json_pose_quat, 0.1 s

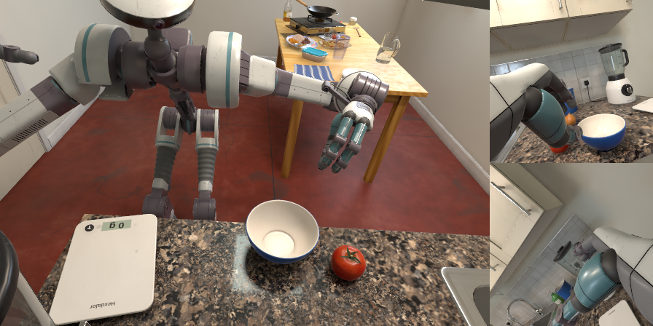R 607 -133 1268, 28 96 -8, 96 -27 11, 119, tips 21 -14 152, 30 130 154, 6 130 155. L 528 442 1068, 58 -46 -67, -75 2 -66, 37, tips 22 -29 153, 30 -87 155, 6 -87 154. Camera 1022 256 1453, -77 1 -63, -3 100 5
{"right": {"position": [0.607, -0.133, 1.268], "rotation": [0.374, -0.564, -0.473, -0.565], "gripper": 0.119, "thumb": [0.021, -0.014, 0.152], "index": [0.030, 0.130, 0.154], "middle": [0.006, 0.130, 0.155]}, "left": {"position": [0.528, 0.442, 1.068], "rotation": [0.088, -0.576, 0.710, -0.396], "gripper": 0.037, "thumb": [0.022, -0.029, 0.153], "index": [0.030, -0.087, 0.155], "middle": [0.006, -0.087, 0.154]}}

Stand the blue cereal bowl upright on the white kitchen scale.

{"left": {"position": [0.533, 0.417, 1.050], "rotation": [0.124, -0.535, 0.758, -0.351], "gripper": 0.038}}
